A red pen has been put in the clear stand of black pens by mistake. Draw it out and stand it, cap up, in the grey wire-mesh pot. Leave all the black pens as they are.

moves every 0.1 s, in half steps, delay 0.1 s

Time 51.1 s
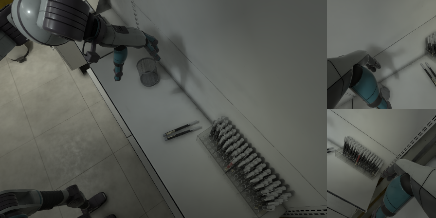C562 R521627223500600499584500555119t521486652i530630654m506630655e458658148 L470624358501600499417500444119t521513652i530370654m506370654e359615402

hold
Li499500500m500502500
Li497500500m500524498
Li494500500m500554482
Li493500499m502567454
Lm503549448
Lm502522462
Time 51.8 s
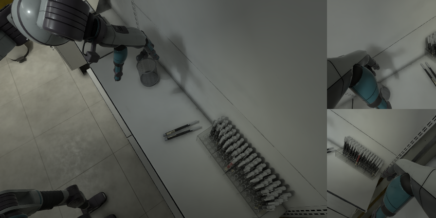C562 R521627223500600499584500555119t521486652i530630654m506630655e458658148 L470624358501600499417500444090t521514652i523373654m507434624e359615402

hold
Lm500502492
Li499501500m500500494
L503500495502502500500t500497501i499504500
L506500491504506499500t500493501i500507500
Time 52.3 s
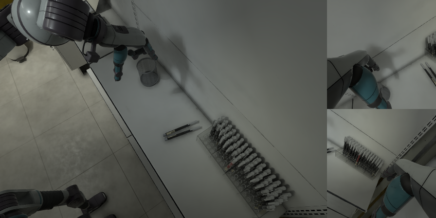C562 R521627223500600499584500555119t521486652i530630654m506630655e458658148 L470624358501600500417500444082t521514652i522377655m508446594e359615402

L514502479506512499500t500490501i500507499
L523504469508516499500t500489501i500507499
L532504455514524497500t500490500i500507499
L540504444516530497500t500489500i500508500
L545506437518532497500t500489500i500510500
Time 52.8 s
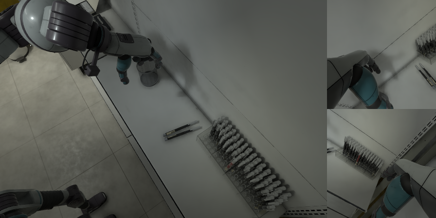C562 R521627223500600499584500555119t521486652i530630654m506630655e458658148 L476624351503600508410506457061t522499653i522389655m508445593e363614399

L547508434517532495500t500489500i500511500e540492476
L546508432519534494500t500489500i500511500e538490476
L546506432519534494500t500490500i500511500
L548508430519534494500t500490500i501511500
L548510430517534495500t500491500i501511500
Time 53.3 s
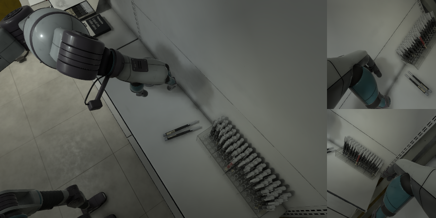C562 R521627223500600499584500555119t521486652i530630654m506630655e458658148 L488626334510597523402514487037t522483653i522406655m508446593e374612393

L550510430517534495500t500490500i501511500
L550510431517534495500t500490500i501507500e539494468
L548512430517536495500t500490500i500505500e536492467
L548512432517536495500t500501500i500501500
L548512432517534495500t500493498i501510498m500500499
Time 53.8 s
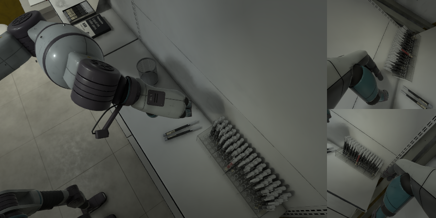C562 R521627223500600499584500555119t521486652i530630654m506630655e458658148 L501629317522592534403516520016t522468654i523418655m508446593e385611384

L549514434519534494500t500499500i500502500m500500501
L549512434519534494500t500495500m500500501
L547512436517534495500t500497501e532494465
L545514438517534495500t500492498i501508498m500500499
L544514441517534495500t501483495i503517495m500501496
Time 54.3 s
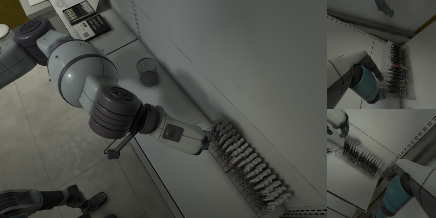C562 R521627223500600499584501555119t521486652i530630654m506630655e458658148 L513631301535585540413514547012t522465653i523421655m508446593e395611374

L544514441517536495500t499500500i500499500m501500500
L544514443517536495500t500505502m500500501
L543516447518534497500t499509503
L540516452518532497500t500504501e524492467
L533512459515528495500e519492474
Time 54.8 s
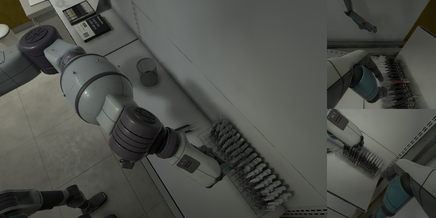C562 R521627223500600499584500555119t521486652i530630654m506630655e458658148 L526635285552576540434506575009t521462653i524422654m508446593e402610364

L524510467511524496500e514496479
L516508479508518499500
L512502490506512499500
L505504495
hold
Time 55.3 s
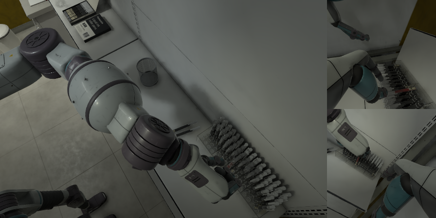C562 R521627223500600499584500555119t521486652i530630654m506630655e458658148 L532637278560571537447499585009t521463653i524421654m508446593e406609358

hold
hold
L506506509t500499500
L513512516t500496500i500501500m500500499
L523522524m500500498
L528528527500502498500t500499500i499499500m500500501
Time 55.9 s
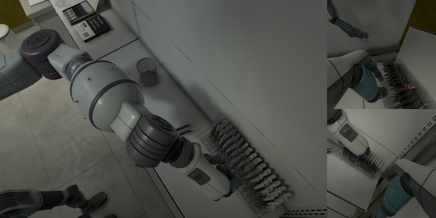C562 R521627223500600499584500555119t521486652i530630654m506630655e458658148 L533638280560571537447500585007t521461653i524422654m508446592e406610358

L530532527t500502500i500500501m500500501
L526530521t500502500
L521522514i500501500
L514516508
hold
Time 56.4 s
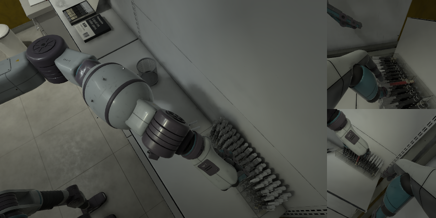C562 R521627223500600499584500555119t521486652i530630654m506630655e458658148 L540645286560571537448500585007t521462653i524422655m508446593e407614358

L500502500
hold
hold
Lt500498500i500501500
Lt500495500i500504500
L500500502
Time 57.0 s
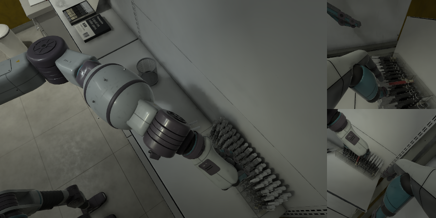C562 R521627223500600499584500555119t521486652i530630654m506630655e458658148 L540646286561571537448500585007t521461653i523423655m508446593e407615357

Lt500495500i501504500
Lt500495500i501505500
Lt500498499i500502499m500500499
Lm500500497
hold
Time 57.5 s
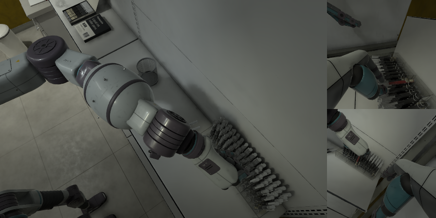C562 R521627223500600499584500555119t521486652i530630654m506630655e458658148 L540646286561571537448500585000t521457654i524426655m508446593e407615358

Lm500500497
hold
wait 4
L500490500
L500478500
L500462500
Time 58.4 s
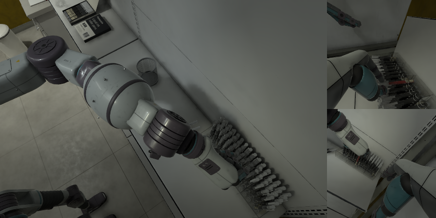C562 R521627223500600499584500555119t521486652i530630654m506630655e458658148 L540646286561571537448500585001t521457653i524426654m508446589e407615358

L500454500e501468496
L500444500e501462496
L498438500e501460496
L483440507500498500500
L465438519500496500500
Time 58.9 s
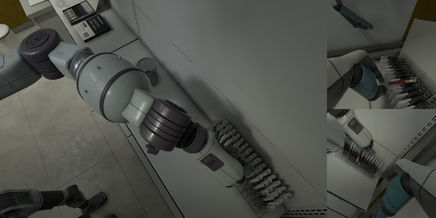C562 R521627223500600499584500555119t521486652i530630654m506630655e458658148 L540633286561571537448500585001t521457653i524426654m508446589e407607357

L442450539500494500500
L424468559500494502500
L421482576500494502500e438490581
L427486585500492500500e432492580
L434492590498492500500e431496574
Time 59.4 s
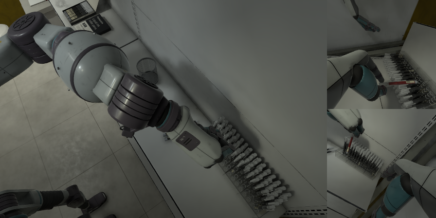C562 R521627222500600500584500555119t521486652i530630654m506630655e458659148 L525622297559570539444500583001t521457653i524426654m508446589e397602371

L436492592498492502500
L436494594500492502500
L437496595500492502500
L439496597500492502500e424502559
L441496597498492502500e421500554
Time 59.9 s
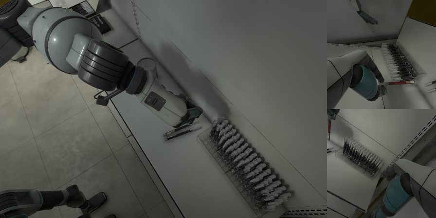C562 R521627223500600500583500555119t521486652i530630654m506630655e458659148 L509620321557570543439501579001t521457653i524426654m508446589e378603389

L443496596500494502500e420500550
L443496596500494502500e420502548
L441498597500492502500e419506544
L441496595498492502500e418506540
L443492596500492500500e417502534
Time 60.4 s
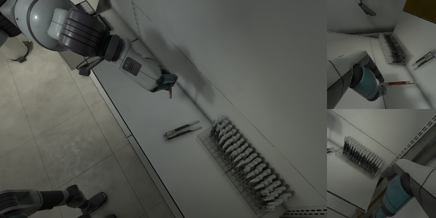C562 R521627223500600499583501555119t521486652i530630654m506630655e458659148 L493619345554570546434500576001t521457653i524426654m508446589e357604402

L443498594500492502500e418504532
L443498594500492502500e420506529
L444492592500494502500e421504525
L451494583500494500500e428504520
L456494569500494500500
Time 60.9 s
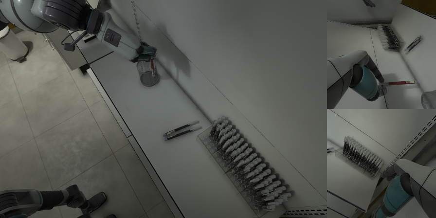C562 R521627223500600499584500555119t521486652i530630654m506630655e458659148 L478618370551570550430500571001t521457653i524426654m508446589e336605410

L467498551
L478500537500496502500
L490500522
L494500513
hold
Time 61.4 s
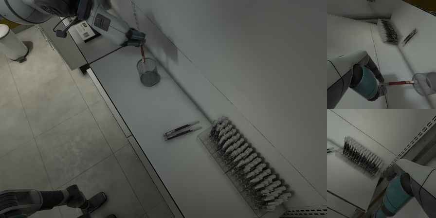C562 R521627223500600499584500555119t521486652i530630654m506630655e458658148 L470617383549570551427500569001t521457653i524426654m508446589e325606413

hold
hold
hold
hold
hold
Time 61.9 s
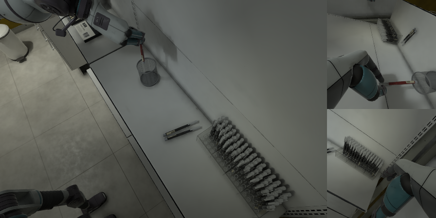C562 R521627223500600499584500555119t521486652i530630654m506630655e458658148 L470617383549571552427500569001t521457653i524426654m508446589e325606413

hold
L501510504498500498500
L502520510495500497500
L503538514493500495500t501498500m500500499
L500550512493500495500
L500568508495500497500e480530504
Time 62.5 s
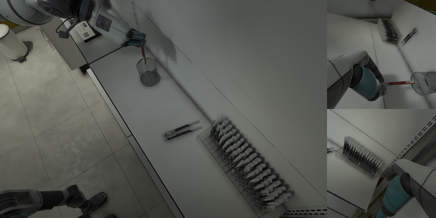C562 R521627222500600499584500555119t521486652i530630654m506630655e458658148 L470620385550571550427503569001t521457653i524426654m508445589e323609413

L501574504e482530501
L500576500e488530500
L500570498e490530500
L500562500e492526501
L500544500
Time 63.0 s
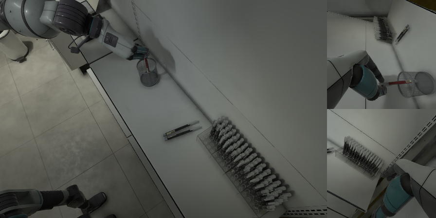C562 R521627223500600499584500555119t521486652i530630654m506630655e458658148 L471637386551571548427506568001t522457653i524426654m508445588e320617413

L500530500
L500518500
hold
hold
hold
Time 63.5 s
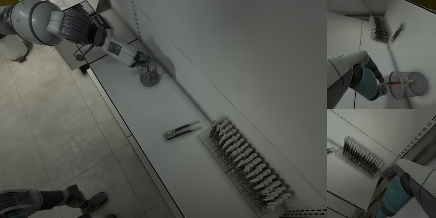C562 R521627223500600499584500555119t521486652i530630654m506630655e458658148 L471646386551571548427506569001t522457653i524426654m508445588e319620413

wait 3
Lt500499500i500501500
Lt499500500i500501500
Lt500501500i500499500
hold
Lt501501500i500498500
Lt501502500
Lt500502500
